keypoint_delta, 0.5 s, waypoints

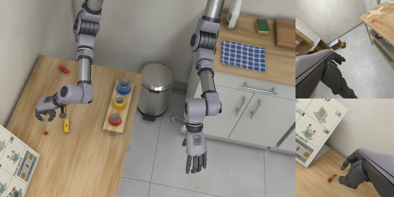R -317 1330 807, -8 100 -4, -99 -8 13, 8, tips 15 30 124, 22 63 126, 5 44 74, -11 40 66, -27 37 59. L 280 1250 612, 0 100 0, -15 0 99, 96, tips 15 12 123, 26 -105 124, 5 -106 125, -16 -106 122, -40 -102 103. Base. Camera 1452, 8 81 58, 100 -10 0

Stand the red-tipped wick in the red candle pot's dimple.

R483529493496501500499501514t500499500i500500500m500500499r500500500l500500499 L500500500500500500500500500
